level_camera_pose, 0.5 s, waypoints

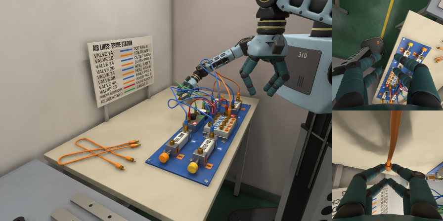R 84 434 1217, -66 62 -41, 53 0 -85, 8, tips 19 -11 131, 19 14 131, -19 5 130, -19 -5 130. L 243 165 509, 0 100 0, -98 0 20, 26, tips 18 21 131, 19 -21 131, -19 -21 131, -19 21 131. Base. Camera 495, -1 40 92, 100 2 0
R521608554434562459553500415008t500500500i500500500m500500500r500500500 L561541377500600500402500520026t500500500i500500500m500500500r500500500 B500500500

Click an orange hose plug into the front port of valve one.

R516577549473588461582501443000t500524486i500462474m500468475r500533475 Li500499500
